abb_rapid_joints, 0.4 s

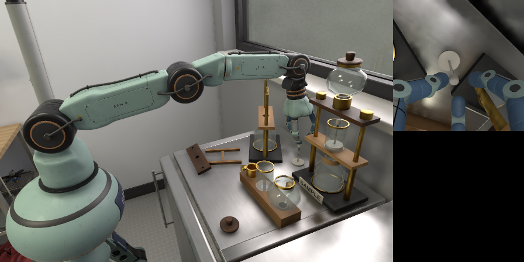R joints 5 71 22 -7 75 79, 733 -99 110, 10 -14 -98, 12 -98 16, 29, tips 0 -22 146, 20 11 147, -19 11 147. Torso joints 314. Base. Camera 197 -715 589, 23 85 -48, 94 -32 -11
MoveAbsJ [5.1,70.9,22.3,-7.5,75.4,78.8], vmax, fine, tool0;
g_MoveTo 28.6;
Set_thumb [0.0,-22.2,146.3];
Set_index [19.6,11.0,146.7];
Set_middle [-19.4,10.9,146.8];
Set_torso [314.0];
Set_base [0.0,0.0,0.0];

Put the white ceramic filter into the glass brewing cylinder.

MoveAbsJ [5.1,69.9,25.3,-7.5,73.5,78.9], vmax, fine, tool0;
g_MoveTo 29.1;
Set_thumb [0.0,-22.5,146.4];
Set_index [19.2,11.0,146.6];
Set_middle [-19.3,11.1,146.7];
Set_base [-0.1,0.1,0.0];
